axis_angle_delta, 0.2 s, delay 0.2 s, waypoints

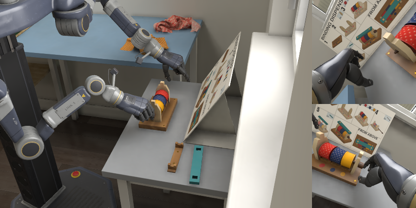R 391 188 58, 12 31 -94, 95 24 21, 18, tips 15 24 124, 14 71 125, 6 44 74, -10 40 66, -21 39 60. L 378 476 66, 21 22 -95, -97 -4 -22, 55, tips 15 1 124, 15 -95 126, 6 -43 74, -10 -41 66, -21 -39 60. Base. Camera 1034 -723 895, -45 69 -57, 86 51 -5

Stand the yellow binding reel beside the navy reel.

right position: 0.5 -1.1 0.5; rotation: 0.20 0.08 0.98 1.0; gripper: 1.6; thumb: 0.0 0.0 0.0; index: 0.2 -0.4 0.0; middle: 0.0 0.0 0.0; ring: 0.0 0.0 0.0; little: 0.0 0.0 -0.1
left position: -0.1 0.1 -0.1; rotation: -0.84 0.38 -0.39 0.1; gripper: 5.6; thumb: 0.0 0.0 0.0; index: 0.0 0.0 0.0; middle: 0.0 0.0 0.0; ring: 0.0 0.0 0.0; little: 0.0 0.0 -0.1
base: 0.0 0.0 0.1
